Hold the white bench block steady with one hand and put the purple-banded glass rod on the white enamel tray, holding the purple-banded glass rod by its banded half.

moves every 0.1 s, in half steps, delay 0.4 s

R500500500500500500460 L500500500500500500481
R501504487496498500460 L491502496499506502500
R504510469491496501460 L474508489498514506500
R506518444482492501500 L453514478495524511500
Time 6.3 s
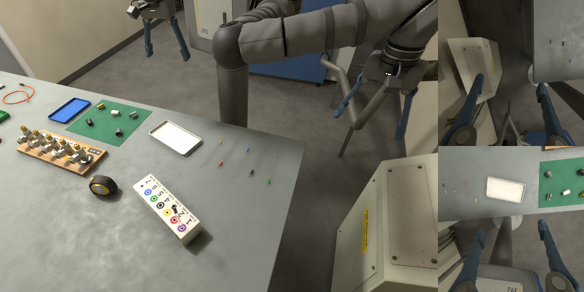C547 R451593443500600500405500533124e382539488 L582606362500600500423500564124e503559381

R510524421475490502460 L434520467496532516500
R510528404471488503460 L419522461494540519500
R511528398469486502462 L411522458493544521500
R512530394469486502500 L409520454492544523500
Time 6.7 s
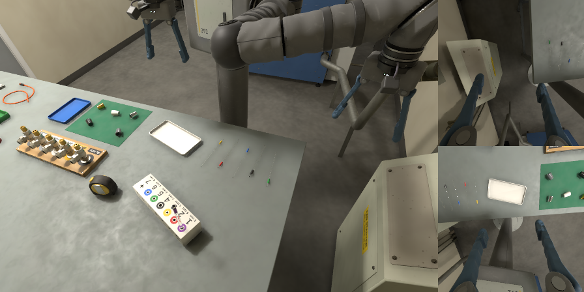C547 R451593440500600498405501531101e382540488 L580606362499600499425499567124e502559381

R512530394469486502500 L405520453492544523500
R512530394469486502500 L403520452492544523500
R512530394469486502500e510544472 L401522451491544520500
R511530394469488502500 L401520451491544520500
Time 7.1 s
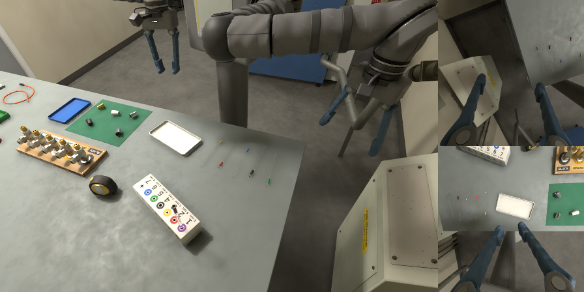C547 R452598426499599483403504525035e384542484 L568610356488599498442495581107e498556384

R512530394469488502500 L401520451491544520500
R512530394469488502500 L399520451492546523500
R512530394469488502500 L399522451492546523500
R512528394469486502500 L397524452492544523500
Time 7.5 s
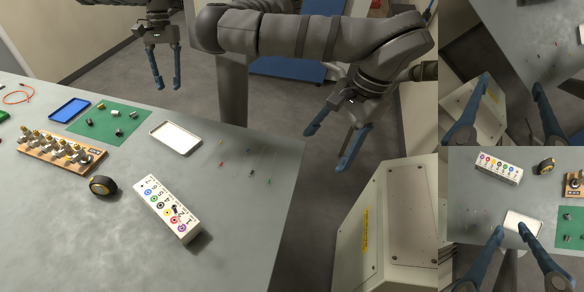C547 R454603407500594466401506516035e387549478 L551613347475597499466492594105e494551388

R512528394470488500500 L397524452491544522500
R512530394470488500500 L397526452491544522500
R512530394470488500500e519562476 L397526452491544522500
R514530395471488503500e522564474 L396528453491544522500
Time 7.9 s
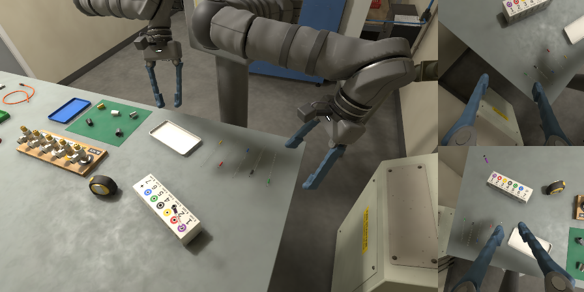C547 R456607393501589453401506509035e389553474 L537616341465594503488493599105e493550389

R513530397471488503500 L395530455493544521500
R513530397471488503500e527552477 L395532455493544521500
R513532397471488503500e529540478 L397536456493544521500
R513532397471488501500 L398538459491544522500
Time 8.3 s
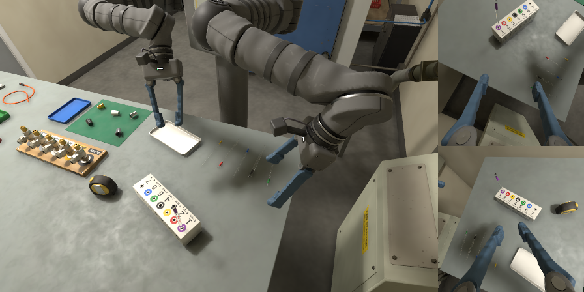C547 R458612376505580441400507502035e391561470 L521620333456589508513497599105e493551389

R513530397471488501500 L399540461491542522500
R513532397471488501500 L398544463491544522500
R513530399469488502500 L398546463491542522500
R514530406471488501500 L407546469491540520500
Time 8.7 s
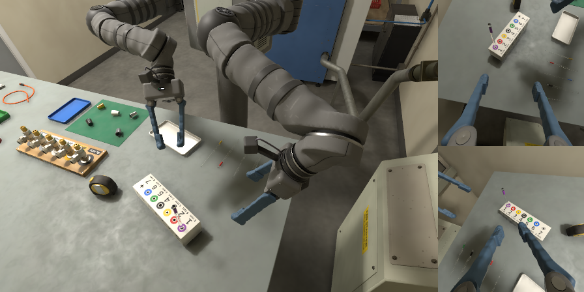C547 R460617360507571430400505494035e396570466 L504626326449584518537503593105e495554386

R512528416475490502500 L418544474492536518500
R509522434480492500500 L436536481494528515500
R506516450485494500500 L453528487495520513500
R503508468489496500500 L471518492
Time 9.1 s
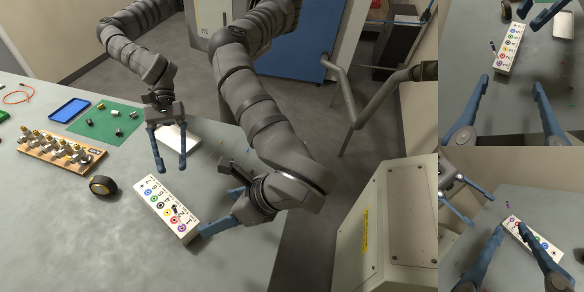C547 R462622344512560421401503487035e402578462 L488632320445579527558512581105e500562382

L485510494498504506500
hold
hold
L500500500
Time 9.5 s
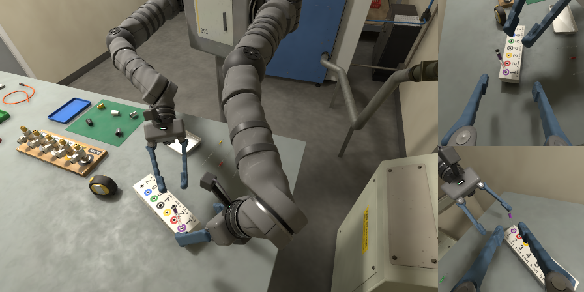C547 R463625333515552416402501482035e409585459 L478638318444576534569519570105e509572377

hold
hold
hold
R501506494 L489516506
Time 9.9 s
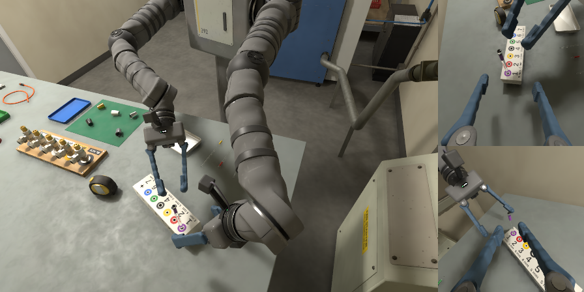C547 R463625332516550415402500482035e410587459 L476639317443575534569521569105e511574377

R503510488 L477536512
R504516480 L465556520
R507518475 L460568522
R506520470e533494484 L461568525
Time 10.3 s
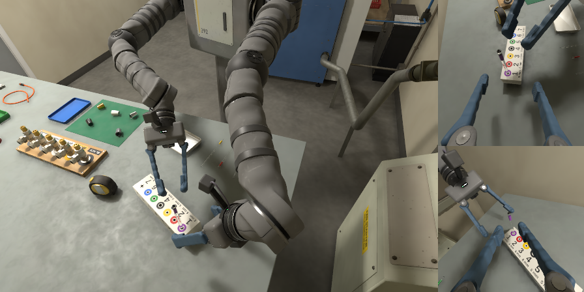C547 R463625332516550415402500482035e410587459 L476639317443575534569521569105e510574377

R507520468e538492483 L462560523500500500460
R504518469 L471546516500500500460
R505518472 L480530511500500500460
R505514474
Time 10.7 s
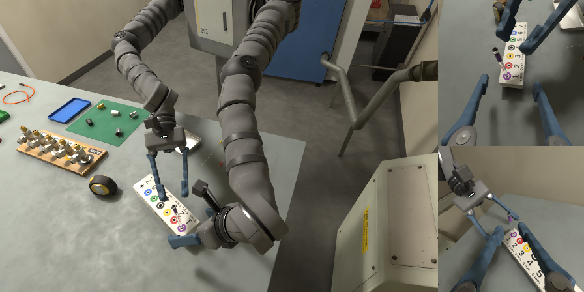C547 R464628329516550415402500482035e413587457 L472647320443575534569521569105e507577378

R505512478 L495508502500500500468
R503510484
R503508488
hold
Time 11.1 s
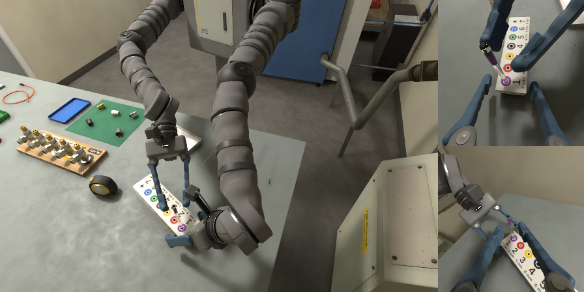C547 R465631323516550415402500482035e420587454 L467654323443575534569521569070e504582380

L499504502
hold
hold
hold
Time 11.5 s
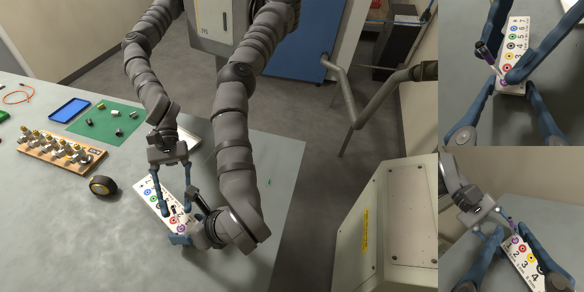C547 R466632321516550415402500482035e423587453 L467654323443575534569521569069e504582380

R496500498
R493500495500500500465
hold
hold
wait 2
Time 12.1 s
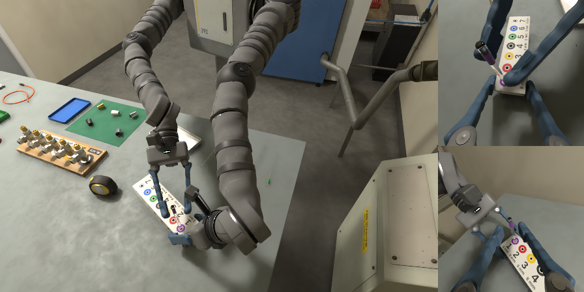C547 R466632321516550415402500482035e424588453 L467654323443575534569521569069e504582380

hold
hold
hold
R500498500
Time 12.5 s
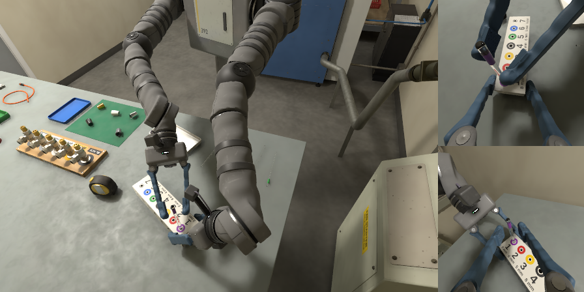C547 R465632320516550415402500482026e424587453 L467654323443575534569521569069e504582381

R500492500
R500482500
R500466500
R500454500
R500442500
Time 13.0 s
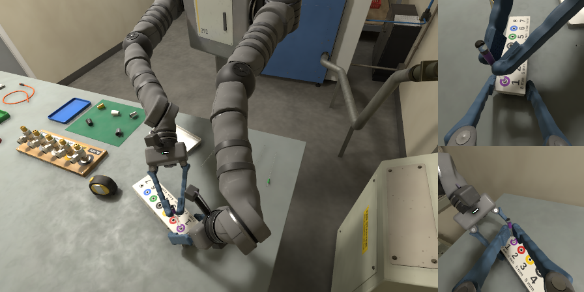C547 R465632320516550415402500482006e424587453 L467654323443575534569521569069e504582381

R500438500
R500442500
R500452500
R500468500
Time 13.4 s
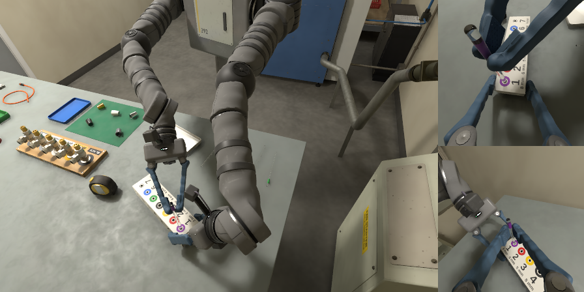C547 R465628320516550415402500482006e423585453 L467654323443575534569521569069e504582381

hold
hold
hold
hold
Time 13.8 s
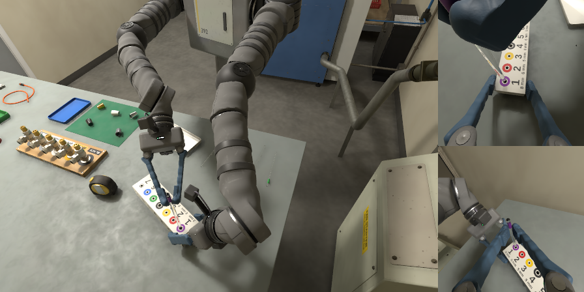C547 R465618321516550415402500482006e421578452 L467654323443575534569521569069e504582381

R496498509502506494500
R495496522505514487500
R493494536509524480500
R493492547512530472500
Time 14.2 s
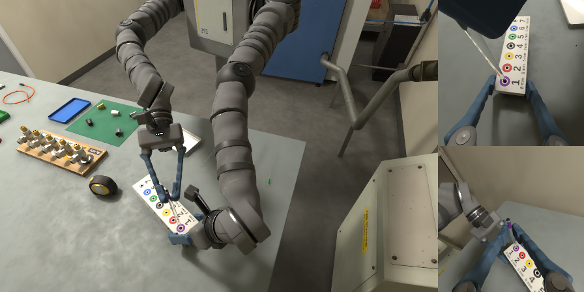C547 R465617321516550415402500482006e421578452 L467654323443575534569521569069e504582381

R491492553513534471500
R489492556513536469500
R487496560513536469500e464502517
R489498561514536467500e465502516
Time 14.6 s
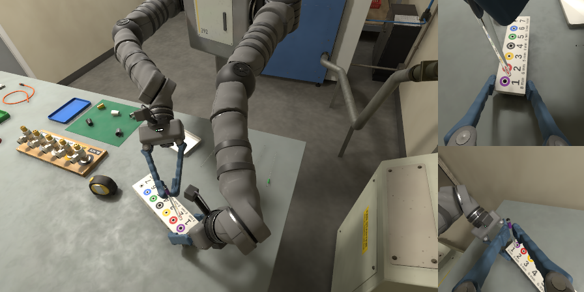C547 R464616324513552415401507490006e419577453 L467654323443575534569521569069e504582381

R489500563514536467500e467492516
R490502563514536467500e470474515
R490504565514536467500e470462513
R489508567514536467500e472458514
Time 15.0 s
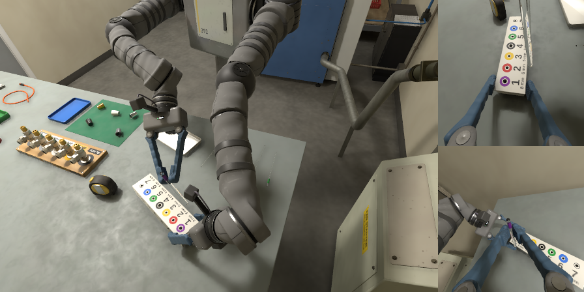C547 R463615333506556417403524510006e413576456 L467654323443575534569521569069e504582381

R489508567516536468500e472466514
R489510567516536468500e474468515
R489512567516536468500e476468516
R488514569514536467500
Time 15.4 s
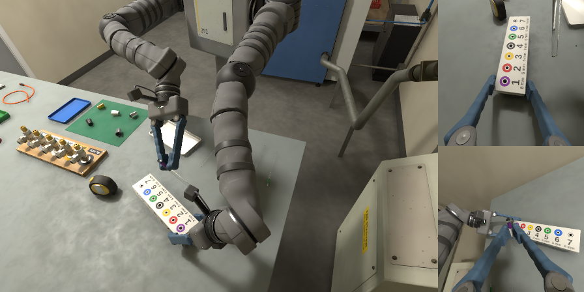C547 R461615343500561420413540530006e407574458 L467654323443575534569521569069e504582381

R488514569514536467500
R489516571516536468500
R490518570516536468500
R492520570516536468500
